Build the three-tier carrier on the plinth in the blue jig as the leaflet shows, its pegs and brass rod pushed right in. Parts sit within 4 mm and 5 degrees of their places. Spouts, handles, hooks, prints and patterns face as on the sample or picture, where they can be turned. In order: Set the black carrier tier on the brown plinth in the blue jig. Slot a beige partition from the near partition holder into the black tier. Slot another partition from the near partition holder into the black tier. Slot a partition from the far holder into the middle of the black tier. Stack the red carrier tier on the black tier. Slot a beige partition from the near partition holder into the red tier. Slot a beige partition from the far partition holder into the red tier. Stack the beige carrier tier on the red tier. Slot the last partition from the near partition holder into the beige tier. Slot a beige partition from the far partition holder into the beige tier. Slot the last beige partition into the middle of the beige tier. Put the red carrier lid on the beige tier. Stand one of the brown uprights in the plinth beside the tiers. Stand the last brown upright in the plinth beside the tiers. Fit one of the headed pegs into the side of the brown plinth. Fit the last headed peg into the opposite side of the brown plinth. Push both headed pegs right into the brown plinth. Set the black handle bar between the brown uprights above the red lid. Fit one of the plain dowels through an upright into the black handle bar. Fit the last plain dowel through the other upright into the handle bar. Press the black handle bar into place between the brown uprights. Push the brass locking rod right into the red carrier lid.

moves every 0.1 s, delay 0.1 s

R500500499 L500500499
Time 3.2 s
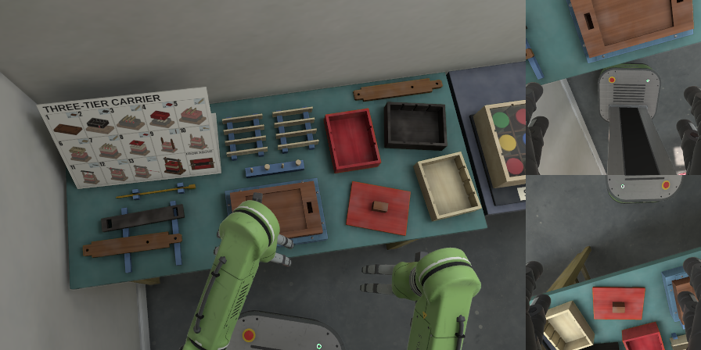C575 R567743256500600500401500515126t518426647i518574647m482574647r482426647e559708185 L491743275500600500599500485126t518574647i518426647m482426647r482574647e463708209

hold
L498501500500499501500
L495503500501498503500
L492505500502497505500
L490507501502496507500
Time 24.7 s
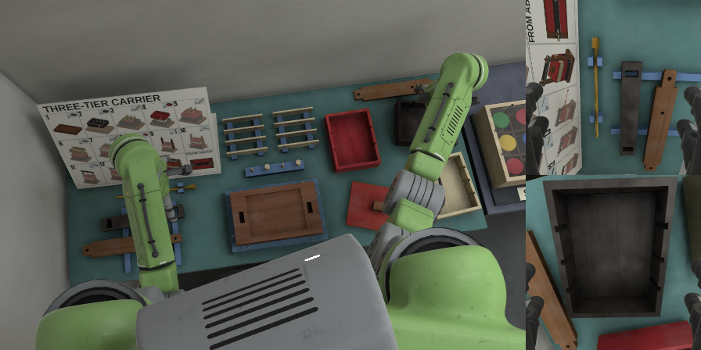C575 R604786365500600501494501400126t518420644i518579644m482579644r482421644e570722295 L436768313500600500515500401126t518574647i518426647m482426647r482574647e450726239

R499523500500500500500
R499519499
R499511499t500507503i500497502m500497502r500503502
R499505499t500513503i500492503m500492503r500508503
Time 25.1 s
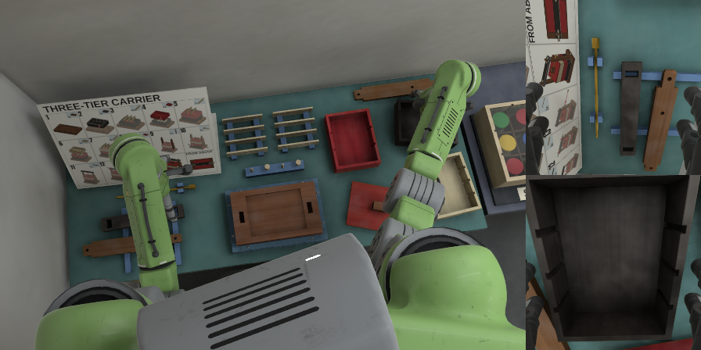C575 R603795366500600500494500400126t518420644i518579644m482579644r482421644e570722296 L436768313500600500515500401126t518574647i518426647m482426647r482574647e450726239

Rt500514502i500488503m500488503r500512503
Rt500507500i500489501m500489501r500511501
R500499499t500501499i500489500m500489500r500511500
Rt500493500i500494502m500494502r500506502
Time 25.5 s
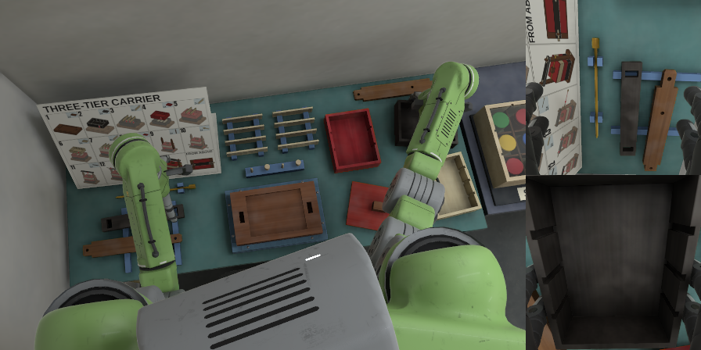C575 R603796366500600500494500400119t518434646i518568647m482568647r482432647e570722296 L436768313500600500515500401126t518574647i518426647m482426647r482574647e450726239

Rt500505503i500481505m500481505r500520505
Rt500517505i500464505m500464505r500537505
Rt500521504i500461502m500461502r500541503
Ri500461502m500461502r500541503
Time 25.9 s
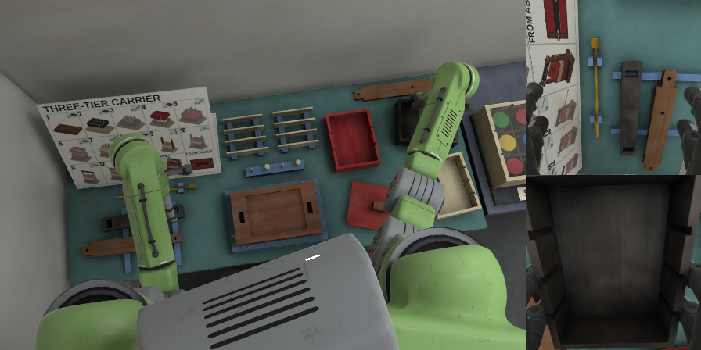C575 R603796366500600500494500400117t518431647i518564648m482564648r482434647e570722296 L436768313500600500515500401126t518574647i518426647m482426647r482574647e450726239

R499500499500500500500
R499499498
R499494498
R500486499
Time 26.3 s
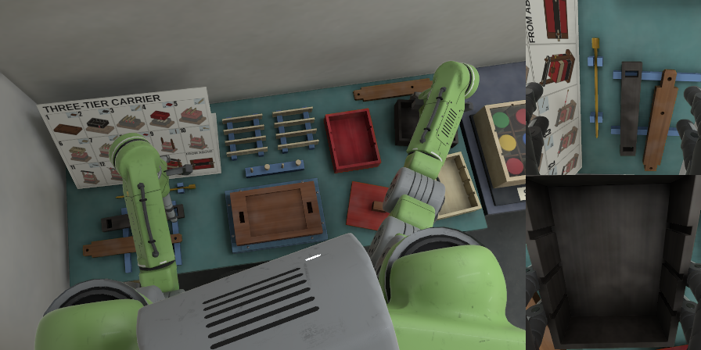C575 R603796365500600500494500400116t518432647i518564648m482564648r482434647e570722297 L436768313500600500515500401126t518574647i518426647m482426647r482574647e450726239

R500472500
R497462497e498500497
R483463491500499500500e490506490
R469472483500498500500
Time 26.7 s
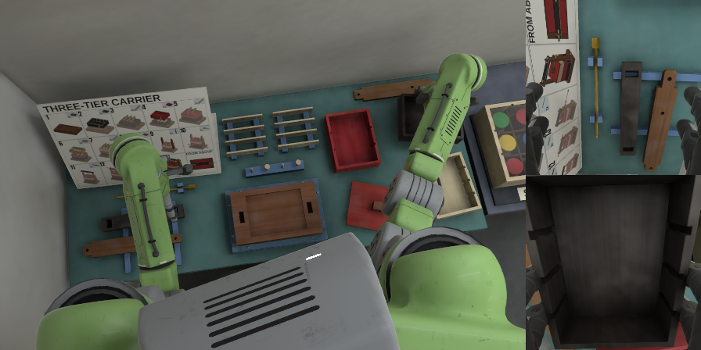C575 R602784365500600501494501400116t518432647i518564648m482564648r482434647e569722295 L436768313500600500515500401126t518574647i518426647m482426647r482574647e450726239

R459484478499498500500
R454493475499497500500
R453497475
R454497475500498501500
